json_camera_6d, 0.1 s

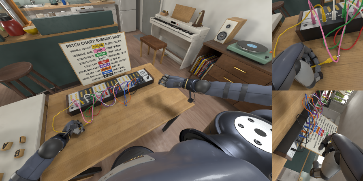R 189 -79 616, -26 -49 83, -96 20 -18, 19, tips 17 23 107, 17 71 108, 6 43 75, -10 40 66, -22 39 59. L -344 236 591, 31 37 88, 66 58 -47, 0, tips 18 -37 107, 19 -52 108, 7 -44 74, -10 -40 66, -21 -39 59. Base. Camera 604, 0 -63 -78
{"right": {"position": [0.189, -0.079, 0.616], "rotation": [0.074, 0.848, 0.525, -0.963, 0.198, -0.184], "gripper": 0.019, "thumb": [0.017, 0.023, 0.107], "index": [0.017, 0.071, 0.108], "middle": [0.006, 0.043, 0.075], "ring": [-0.010, 0.040, 0.066], "little": [-0.022, 0.039, 0.059]}, "left": {"position": [-0.344, 0.236, 0.591], "rotation": [0.686, -0.725, 0.062, 0.660, 0.583, -0.473], "gripper": 0.000, "thumb": [0.018, -0.037, 0.107], "index": [0.019, -0.052, 0.108], "middle": [0.007, -0.044, 0.074], "ring": [-0.010, -0.040, 0.066], "little": [-0.021, -0.039, 0.059]}, "base": [0.000, 0.000, 0.000]}

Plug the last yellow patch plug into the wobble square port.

{"right": {"position": [0.188, -0.079, 0.616], "rotation": [0.075, 0.848, 0.524, -0.963, 0.198, -0.184], "gripper": 0.020, "thumb": [0.017, 0.022, 0.107], "index": [0.017, 0.071, 0.108], "middle": [0.006, 0.043, 0.074], "ring": [-0.010, 0.040, 0.066], "little": [-0.021, 0.039, 0.059]}, "left": {"position": [-0.352, 0.241, 0.585], "rotation": [0.684, -0.726, 0.065, 0.662, 0.581, -0.474], "gripper": 0.000, "thumb": [0.018, -0.041, 0.106], "index": [0.020, -0.047, 0.107], "middle": [0.007, -0.044, 0.074], "ring": [-0.010, -0.040, 0.066], "little": [-0.021, -0.039, 0.059]}, "base": [0.000, 0.000, 0.000]}
